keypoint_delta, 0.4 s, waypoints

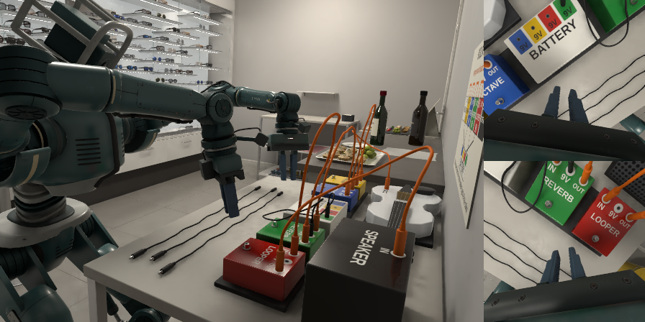R -10 250 664, 21 98 4, 32 -3 -95, 18. L 144 249 942, 6 98 -21, -98 2 -20, 18. Base. Camera 1179, 1 22 98, 100 -4 0

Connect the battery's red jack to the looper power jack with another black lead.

R482509492418503456441503469 L501509533495505596496504571 B500500500
